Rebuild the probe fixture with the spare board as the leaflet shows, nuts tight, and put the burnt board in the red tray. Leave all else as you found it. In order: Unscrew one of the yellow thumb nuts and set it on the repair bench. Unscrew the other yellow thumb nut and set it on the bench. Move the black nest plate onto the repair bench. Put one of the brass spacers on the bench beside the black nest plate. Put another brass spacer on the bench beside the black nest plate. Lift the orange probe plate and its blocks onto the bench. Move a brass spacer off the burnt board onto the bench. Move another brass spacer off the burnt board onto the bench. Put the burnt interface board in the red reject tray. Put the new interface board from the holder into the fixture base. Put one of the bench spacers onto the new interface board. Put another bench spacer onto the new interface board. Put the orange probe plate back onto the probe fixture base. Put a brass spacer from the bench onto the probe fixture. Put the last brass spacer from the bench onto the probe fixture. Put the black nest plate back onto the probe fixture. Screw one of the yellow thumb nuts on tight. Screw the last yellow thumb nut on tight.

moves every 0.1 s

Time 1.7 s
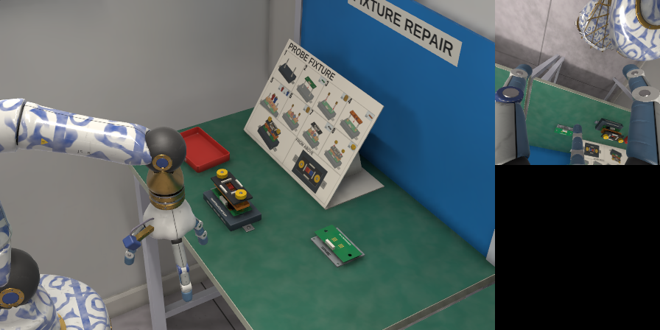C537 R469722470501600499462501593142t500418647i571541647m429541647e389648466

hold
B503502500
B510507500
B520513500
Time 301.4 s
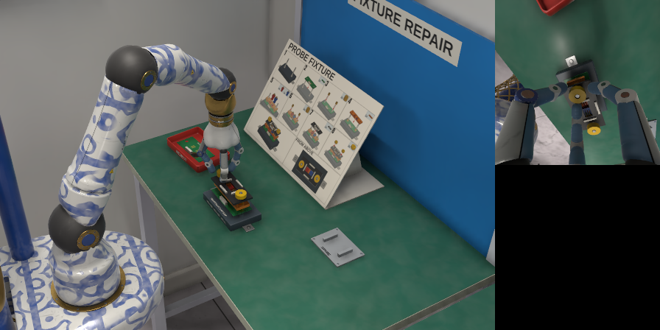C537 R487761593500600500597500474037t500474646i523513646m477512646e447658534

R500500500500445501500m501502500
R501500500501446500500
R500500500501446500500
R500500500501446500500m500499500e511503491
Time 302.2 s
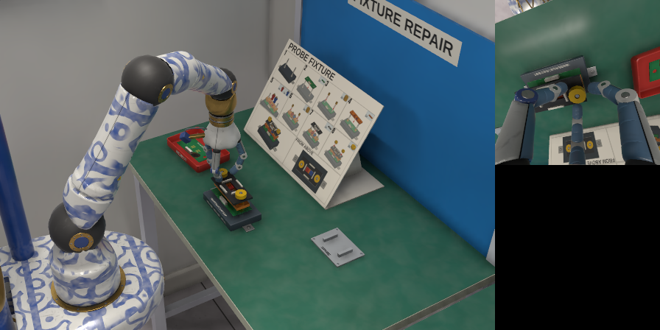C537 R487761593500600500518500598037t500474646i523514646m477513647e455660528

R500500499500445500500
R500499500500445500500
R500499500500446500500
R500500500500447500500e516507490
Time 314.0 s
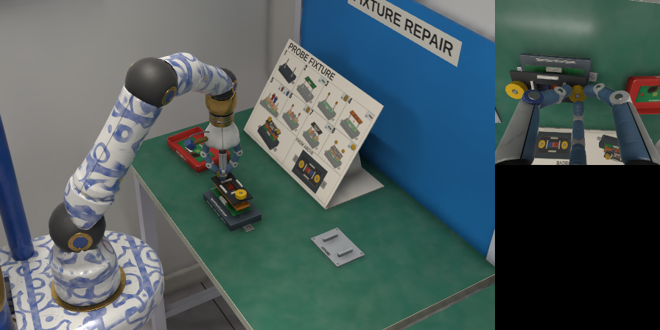C537 R487761593500600500503500600020t500482646i516510646m486510645e457661527

R500500500500555500500
R500500499500555500500
R500500499500555500500
R500500500499555500500e493498505
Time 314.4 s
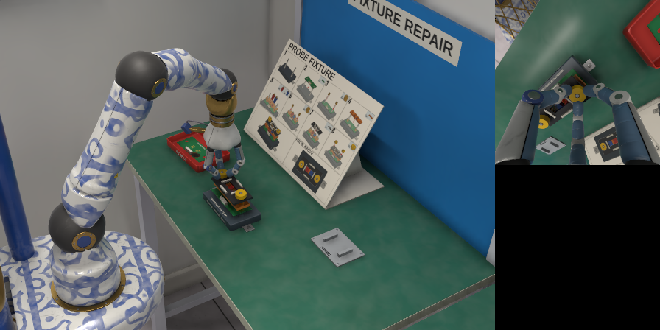C537 R487761593500600500576500565020t500482646i516510646m486510645e452659530

R499500500499555500500
R500500500499555500500
R500500500500556500500
R500500500500555499500
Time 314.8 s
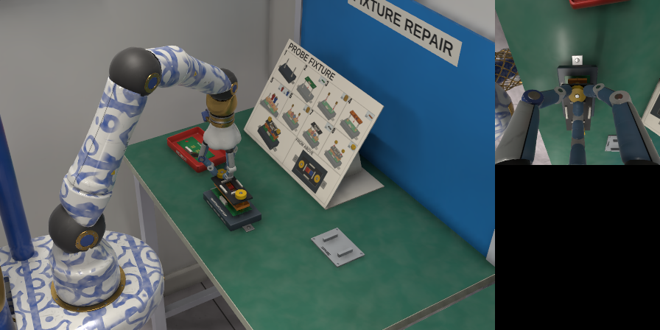C537 R487761593499600500600501498020t500482646i515510646m486510645e449659533

R500500500499555499500
R500500500499555500500
R500500500500555500500
R500500500500555500500
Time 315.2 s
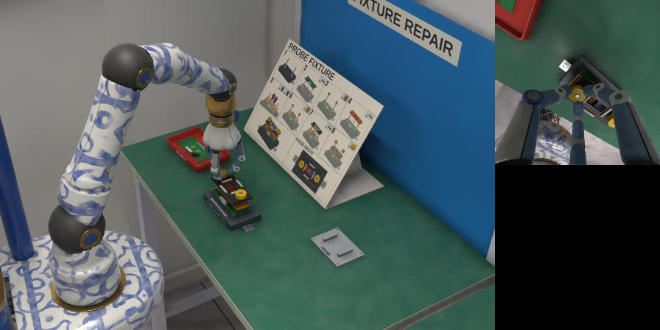C537 R487761593500600500565500424020t500482646i515510646m486510645e445658536

R500500501499554500500
R501500501499548500500
R501500500499540499500
R501500500500534499500m523480483
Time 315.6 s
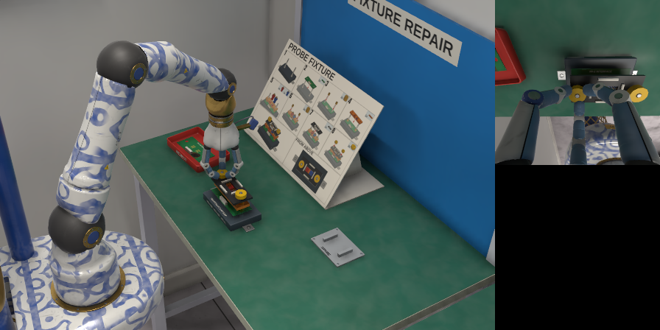C537 R486761593500600500493500400020t500482646i517508646m487511645e442658538

R501500500500529500500e500500501
R502500500500524500500i471487481m521479483
R502500500500519500500
R502500500500512500500t500522488i470490481m519477483
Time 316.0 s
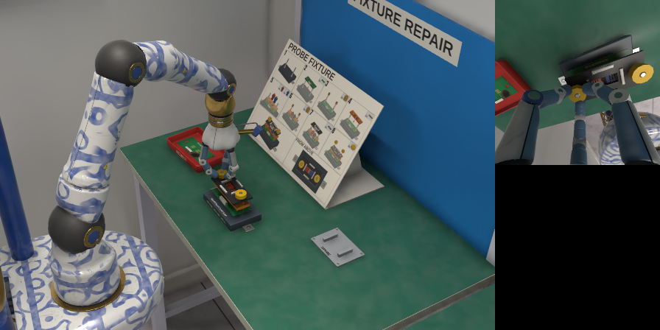C537 R486761593500600500461500408020t500482646i518506646m489512645e442658538

hold
Ri469491481m518475483
hold
Rt500517491i476493487m517482487
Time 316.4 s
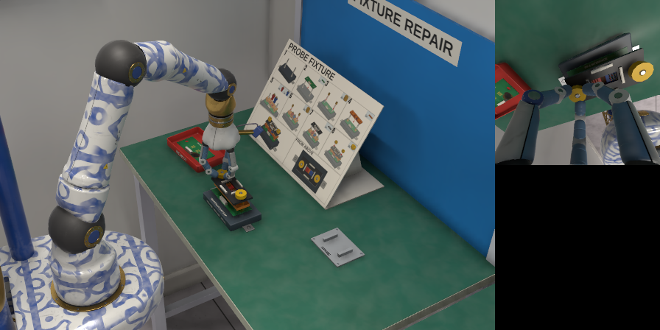C537 R486761593500600500460500408020t500482646i517507646m488513645e442658539

Rt500506498i491497497m505493497
Rt500499500i501500500m500501500
Rm499500500
Rt500498500i501501500m499500500
Rt500498500i502501500m499500500
R500500500t500494500i505503500m494501500
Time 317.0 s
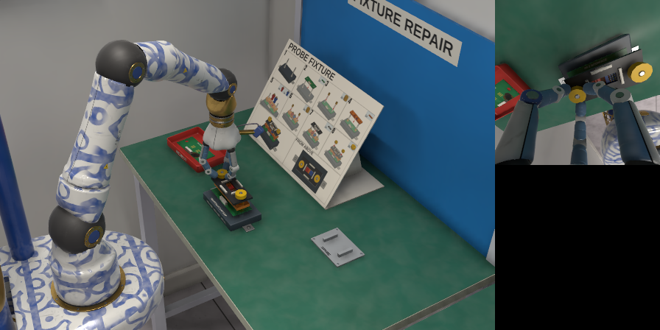C537 R487761593500600500460500409025t500479646i519508646m486515646e442658539

Rt500488500i510508500m486503500
Rt500484500i517513500m479506499
Rt500482500i523517500m480507500
Rt500482500i519513500m483508500
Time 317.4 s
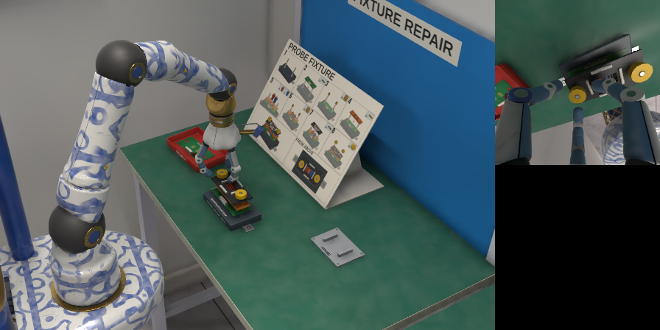C537 R487761593500600500460500408059t500463646i534519646m468519646e442658539

Rt500482500i515509500m484508501
Rt500482500i513507500m484509500
Rt500482500i513507500m484509500
Rt500482500i515508500m484509500
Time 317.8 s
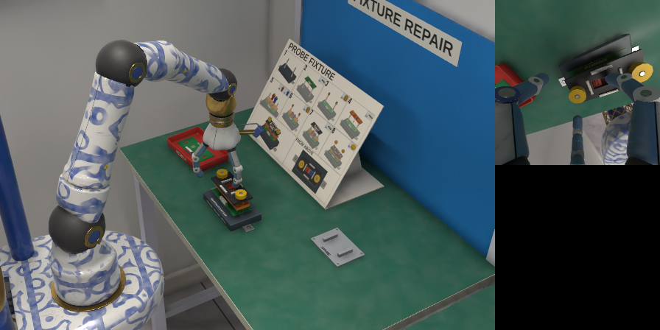C537 R487761593500600500460500408102t500441647i551530646m449529647e442658539

Rt500481500i516509500m484509500
Rt500483500i515509500m484509500
Ri513508500
Rt500495500i514508498
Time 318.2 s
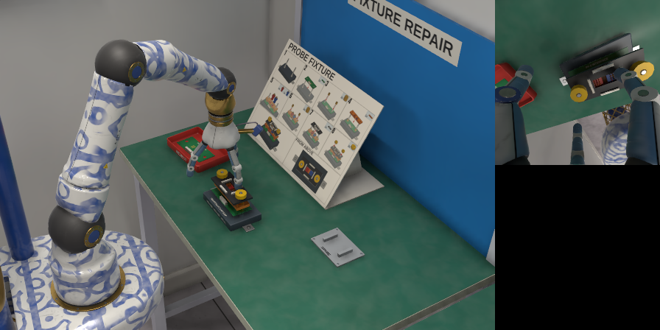C537 R486761593500600500460500408139t500419647i561535650m430541647e441658539

Rt500499500i516509495
Ri518510493
Ri519512491
Ri521512490
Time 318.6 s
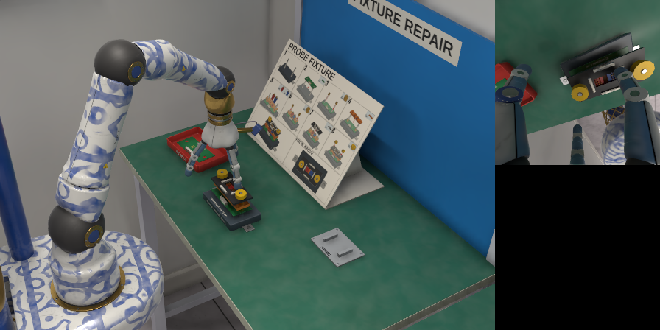C537 R486761594501600500460500408141t500418647i561535651m429541647e441658539

Ri523513488
R503501496i524514487
R503496496500499501500i526515485
R502489497501498501500i514509491
R499479495500497500500
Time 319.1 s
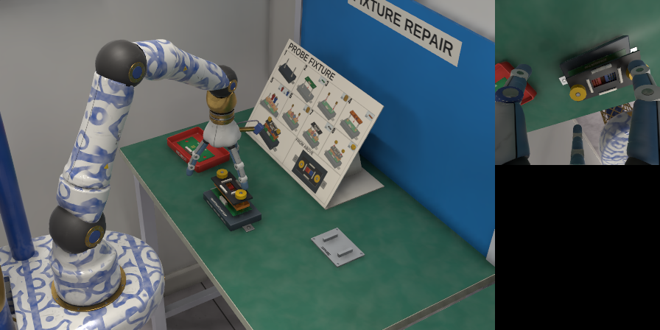C537 R487759593500600500462500408142t500418647i582545641m429541647e441657538

R498472492500495500500i494499503
R495473483500493500500i490494506
R492476472500493500500i490494506
R490479464500493500500i493496504
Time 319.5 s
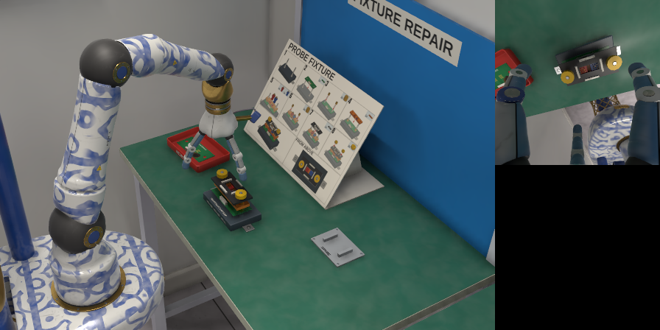C537 R485747585500600500470500405142t500418647i575543645m429541647e435653529

R489481460500492501500
R488482458499492501500i498499501
R488482459499492500500
R489483462499492500500
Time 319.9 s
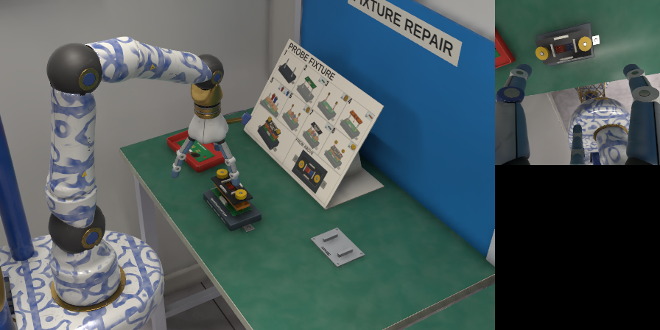C537 R481740570500600501480501402142t500418647i571541647m429541647e424648515

R490486465499493501500
R494490474499495501500
R496493484499497501500
R498497493
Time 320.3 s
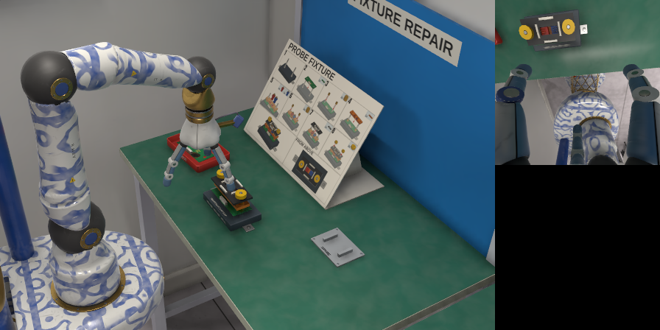C537 R477735557500600500489500401142t500418647i571541647m429541647e417648507

hold
R500500500500500500500
hold
hold
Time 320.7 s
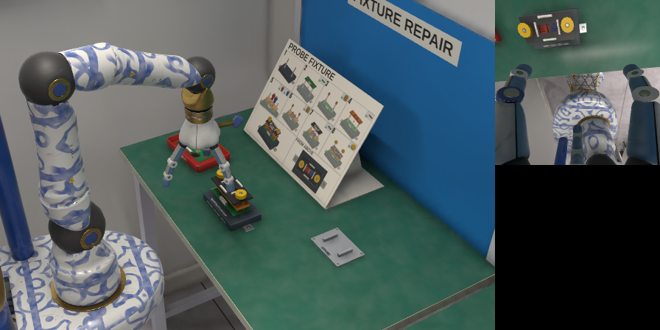C537 R477734556500600500490500400142t500418647i571541647m429541647e416648507

hold
hold
hold
hold
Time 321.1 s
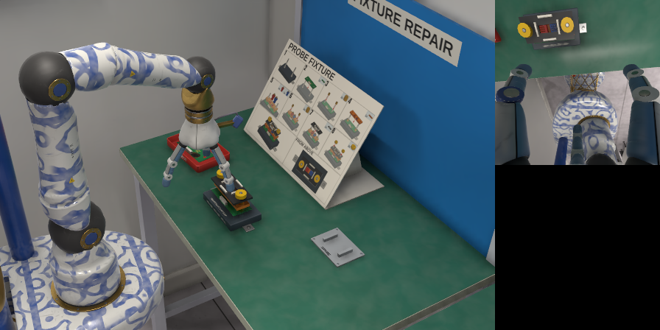C537 R477734556500600500490500400142t500418647i571541647m429541647e416648507

done
